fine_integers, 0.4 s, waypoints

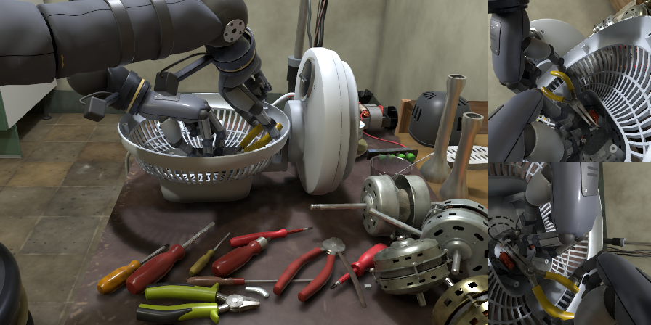R 719 46 108, 59 3 -81, -33 92 -20, 34, tips 15 13 124, 15 80 125, 6 45 63, -10 43 57, -22 41 52. L 626 51 50, 39 5 -92, -92 1 -39, 0, tips 14 -39 123, 23 -48 125, 6 -57 125, -10 -41 60, -22 -40 54. Camera 666 -646 396, 3 89 -45, 100 -2 2
71902,4617,10755,-5025,24650,-1219,3392,1487,1341,12432,1498,7992,12549,639,4472,6338,-979,4275,5652,-2170,4129,5165,62608,5089,5000,-19815,19818,-3533,0,1402,-3933,12264,2281,-4814,12464,606,-5704,12517,-952,-4087,6042,-2154,-4028,5432

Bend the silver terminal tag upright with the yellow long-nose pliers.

71751,4489,10664,-5194,24575,-652,1889,1689,3695,12031,1697,5643,12098,639,4472,6238,-991,4259,5703,-2151,4178,5118,62553,5316,3678,-19923,19907,-3331,0,1598,-4147,12234,2230,-4619,12389,571,-5094,12368,-956,-4098,6032,-2137,-4030,5420
